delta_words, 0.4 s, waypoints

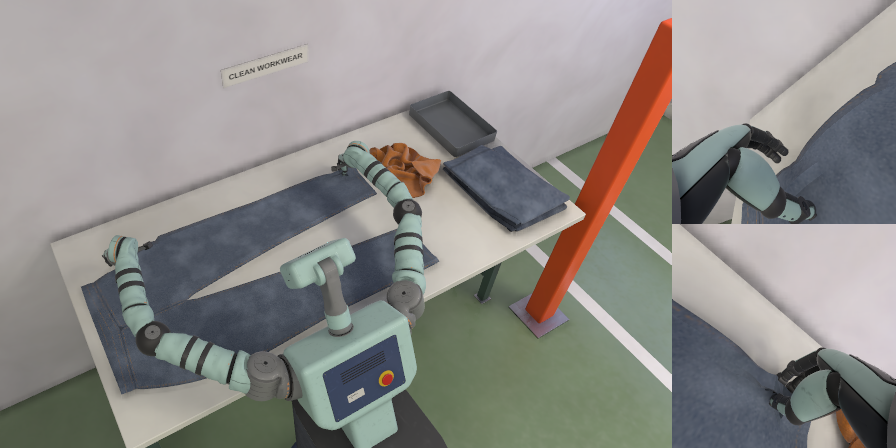R 70 1536 1611, 0 100 0, -24 0 97, 0, tips 14 37 102, 22 47 104, 4 49 105. L -635 1514 1142, 0 100 0, 79 0 -62, 58, tips 13 -4 105, 18 -74 105, 3 -75 105. Base. Camera 1554, 2 75 66, 100 -3 0

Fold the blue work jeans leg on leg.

R right 0 tipaway 1t502520490i495486493m500493497 L right 6 down 15 near 7 tipaway 0 open 1t500500500i500500500m500500500 B501500501
